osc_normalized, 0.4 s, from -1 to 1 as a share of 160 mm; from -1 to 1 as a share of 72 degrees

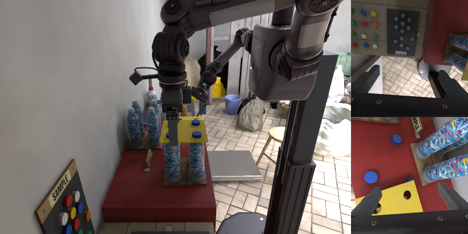R 405 -253 1066, 56 33 -76, 83 -19 53, 106. L 454 426 1309, 0 0 -100, 0 -100 0, 110. Base. Camera 423 964 1602, 5 -90 -43, -100 -3 -4

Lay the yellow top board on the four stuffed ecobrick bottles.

[-0.444, -0.353, -0.240, -0.048, -0.279, 0.147, -0.92, 0.001, 0.004, -0.002, 0.000, 0.000, 0.000, -1.00, 0.000, 0.000, 0.000]
